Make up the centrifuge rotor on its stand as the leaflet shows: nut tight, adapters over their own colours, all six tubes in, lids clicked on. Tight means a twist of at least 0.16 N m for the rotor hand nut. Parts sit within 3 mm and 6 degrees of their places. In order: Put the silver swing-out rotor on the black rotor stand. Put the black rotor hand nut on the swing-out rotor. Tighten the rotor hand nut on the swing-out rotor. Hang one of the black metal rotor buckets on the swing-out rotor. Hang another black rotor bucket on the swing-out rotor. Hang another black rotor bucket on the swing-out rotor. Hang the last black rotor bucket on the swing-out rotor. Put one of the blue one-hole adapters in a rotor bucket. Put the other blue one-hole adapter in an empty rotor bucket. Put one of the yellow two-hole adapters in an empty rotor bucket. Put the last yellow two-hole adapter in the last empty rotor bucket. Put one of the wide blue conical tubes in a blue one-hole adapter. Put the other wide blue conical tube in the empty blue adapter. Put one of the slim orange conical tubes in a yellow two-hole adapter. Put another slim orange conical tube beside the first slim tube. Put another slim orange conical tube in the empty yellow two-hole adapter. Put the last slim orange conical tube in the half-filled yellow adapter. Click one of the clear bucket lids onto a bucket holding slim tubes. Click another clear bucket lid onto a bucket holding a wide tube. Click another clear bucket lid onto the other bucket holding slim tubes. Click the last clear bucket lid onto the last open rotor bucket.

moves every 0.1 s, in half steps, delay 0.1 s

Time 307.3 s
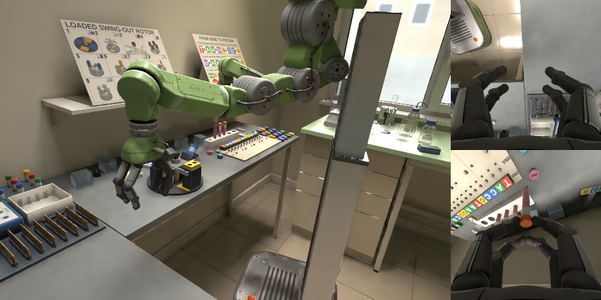C520 R491576582481590539410500456015t519485646i518516646m482506643r482494642e578538560 L460582394500600500438500421063t518539646i518460646m482460647r482539646e521528440

R482484397t500510496i500485494m500495498r500504498
R482486398t500509496i500487495m500497498r500503499
R484486399t500508497i500488496m500498499r500502499 L504498501
R484484399
R484482397
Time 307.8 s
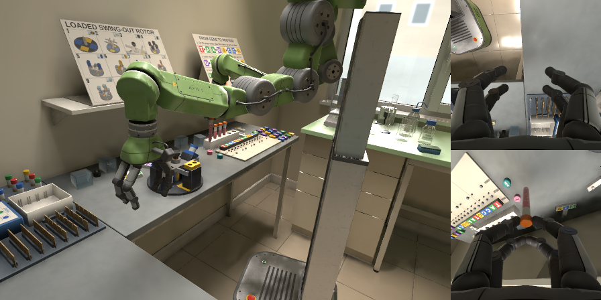C520 R486572555482590539410501457015t519485646i518517646m482506643r482493643e569532553 L460583394501600500438500421063t518539646i518460646m482460647r482539646e521528441

R484484397
R484484399
R483484401
R483484401
R484484399e457474445
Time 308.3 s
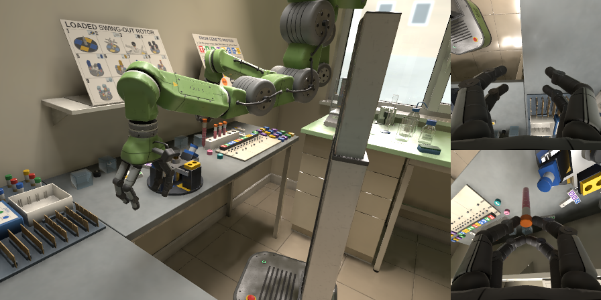C520 R480568527482590539410501457015t519485646i518517646m482506643r482493643e557524541 L460583394500600500438500421063t518539646i518460646m482460647r482539646e521528441

R484484399e459472441
R484484399e459466439
R484484399e459460435
R485488402e461460435
R487494413497500501500e464466439 Le497498497
